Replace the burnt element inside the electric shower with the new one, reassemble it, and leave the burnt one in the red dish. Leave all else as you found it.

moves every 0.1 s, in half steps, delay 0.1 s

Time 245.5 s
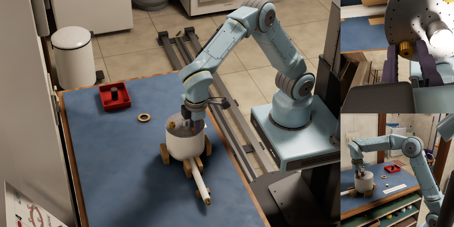C539 R514790586500600500447500585026e564723650

R506500509500392500500
R505500511500392500500
R505500511500394500500e485502524
R502500511500396500500
R496500512500396500500
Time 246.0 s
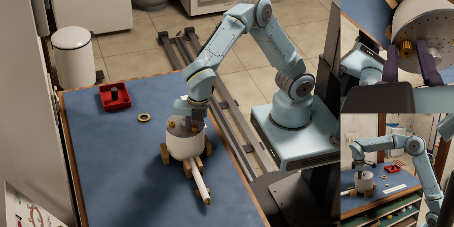C539 R516790589500600500400500499026e561723656

R496500509500398500500
R495502511500398500500
R493502510500398500500
R490500503500398500500
R488500496500398500474
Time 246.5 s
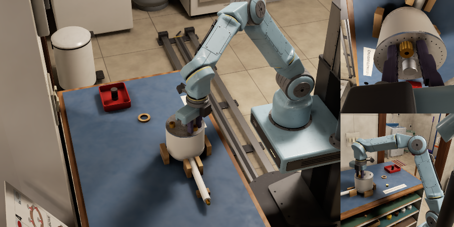C539 R514790591500600500444500417026e556725660

R491500496500426500500
R496500499500468500500
hold
R500500500
hold
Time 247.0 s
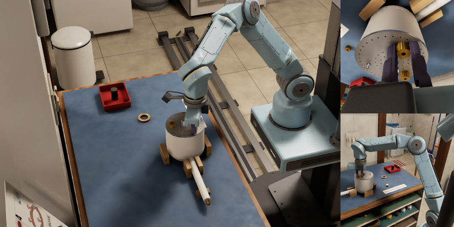C539 R513790591500600500484500401017e554726661

hold
hold
R503500500500542500500
R505500496500586500500
R506500495500602500500e514494488
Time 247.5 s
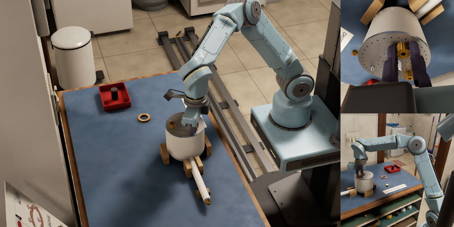C539 R514790591500600500453500412016e556725659

R504500495500600500500
R504500495500604500500
R503500492500604500500
R500500493500602500500
R500500493499602502500
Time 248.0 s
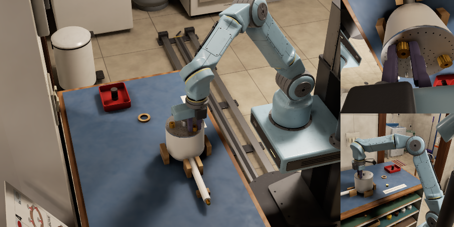C539 R515790589501600500401501488016e560724655

R497500493499604502500
R497500493500604500500
R495498494500606500500
R495500494500606500500
R494500495500608500500
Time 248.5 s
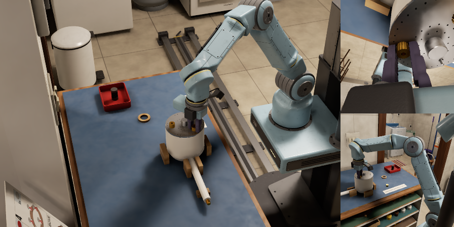C539 R514790587500600500436500576016e564723650

R492500497500608500500
R491498499499608502500
R493498500499608502500
R493500503500608500500
R493500503500606500500e504500491
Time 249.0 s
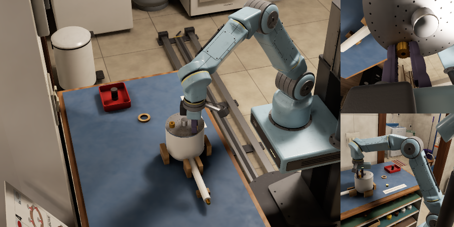C539 R512790587500600500531500595016e567723646

R495500504498606499500
R494498505498608499500
R495498506500608500500
R498498506500606500500
R500498507499606502500
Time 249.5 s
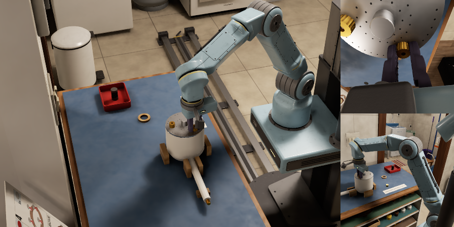C539 R511790588500600501597500525016e569723643

R500498507499608502500
R501498506498606499500
R503498507498606499500
R504498505499594502510
R503498502499554502500
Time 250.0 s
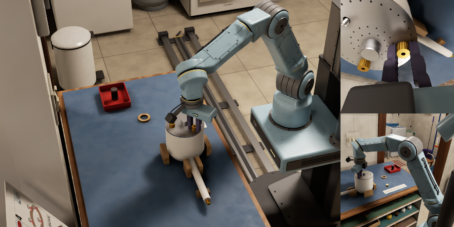C539 R511790590500600500574500433017e574722640

R502498501500516500500
hold
R498500499500486500500
R493500500500448500500
R490502497500414500500
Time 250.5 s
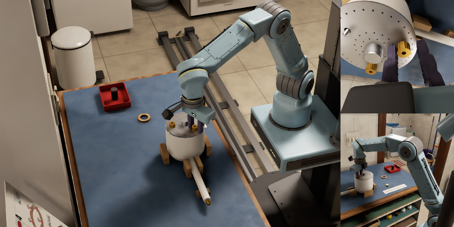C539 R511790590500600500581500441026e573722641

R492502494500400500500
R495500489500396500500
R498500489500394500500
R501500488500394500500
R504500491502394501500
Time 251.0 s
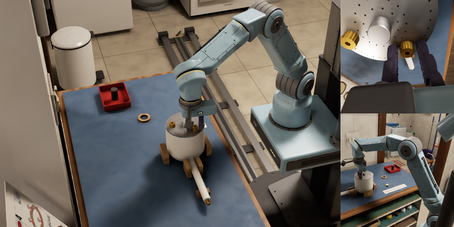C539 R510790588500600500594500534026e569724643

R507500490502394501500e482502514
R509500491500394500500
R509500494500394500500
R511500495500394500500
R512500497502394501500
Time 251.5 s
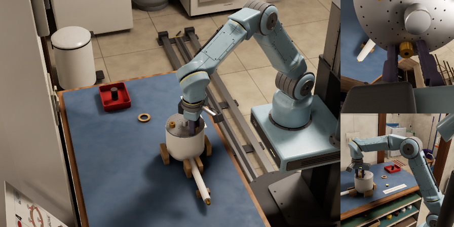C539 R512790586500600500522500598026e565724647

R512500501502394501500
R512500504500392500500
R511500505500392500500
R508500506502394501500
R507500507502394501500
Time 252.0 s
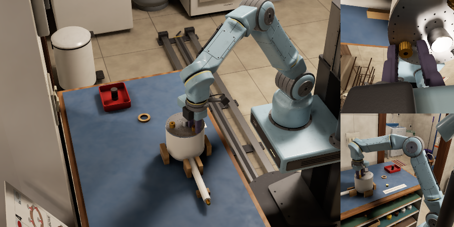C539 R515790586500600500429500570026e564723651

R506500509500396500500
R505500511500396500500
R502500511500396500500
R499500512501398498500e484504523
R499500512500398500500e481506523
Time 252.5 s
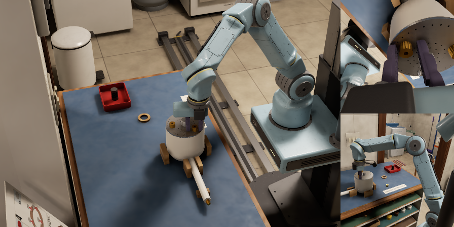C539 R516790589500600500402500480026e561723656

R496500509500398500500
R494500508500398500500
R491502509500398500500
R489500505500398500500
R490500497500398500500
